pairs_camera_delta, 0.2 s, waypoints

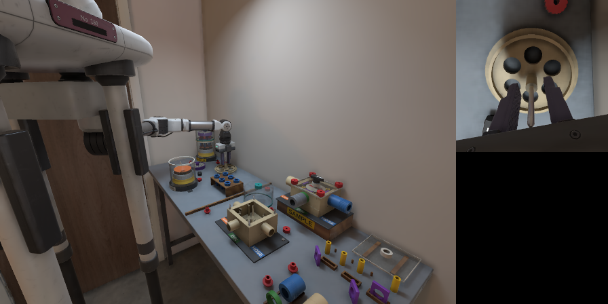R -14 61 1242, 2 95 30, 84 -18 51, 30. Base. Camera 491, -2 -95 -31

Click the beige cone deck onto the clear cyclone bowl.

position x=+0 y=+14 z=+4 rotation rx=+0.1 ry=+0.0 rz=-0.1
